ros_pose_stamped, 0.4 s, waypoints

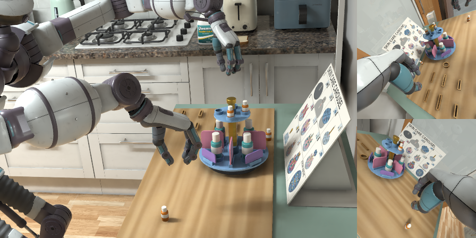R 720 -249 169, 5 2 -100, 95 30 6, 23, tips 22 36 153, 34 79 155, 9 80 155. L 812 308 215, 0 0 -100, -70 72 0, 24, tips 22 -36 153, 34 -80 155, 9 -80 154. Base. Camera 963 -1377 821, -18 89 -42, 98 16 -8
right_pose: {position: {x: 0.7200, y: -0.2487, z: 0.1688}, orientation: {x: 0.589, y: 0.807, z: 0.025, w: 0.014}}
right_gripper: {position: 0.0232}
right_thumb: {thumb_x: 0.0216, thumb_y: 0.0363, thumb_z: 0.1534}
right_index: {index_x: 0.0335, index_y: 0.0794, index_z: 0.1546}
right_middle: {middle_x: 0.0089, middle_y: 0.0803, middle_z: 0.1546}
left_pose: {position: {x: 0.8115, y: 0.3078, z: 0.2155}, orientation: {x: -0.375, y: 0.927, z: -0.002, w: 0.000}}
left_gripper: {position: 0.0237}
left_thumb: {thumb_x: 0.0215, thumb_y: -0.0358, thumb_z: 0.1533}
left_index: {index_x: 0.0337, index_y: -0.0796, index_z: 0.1546}
left_middle: {middle_x: 0.0085, middle_y: -0.0801, middle_z: 0.1543}
base: {forward: 0.0000, left: 0.0000, turn_left: 0.000}

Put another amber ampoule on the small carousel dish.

right_pose: {position: {x: 0.6826, y: -0.3120, z: 0.0725}, orientation: {x: 0.574, y: 0.818, z: 0.020, w: 0.014}}
right_thumb: {thumb_x: 0.0213, thumb_y: 0.0359, thumb_z: 0.1534}
right_index: {index_x: 0.0335, index_y: 0.0804, index_z: 0.1546}
right_middle: {middle_x: 0.0089, middle_y: 0.0806, middle_z: 0.1546}
left_pose: {position: {x: 0.8116, y: 0.3081, z: 0.2155}, orientation: {x: -0.375, y: 0.927, z: -0.002, w: 0.000}}
left_gripper: {position: 0.0241}
base: {forward: 0.0000, left: 0.0001, turn_left: 0.000}
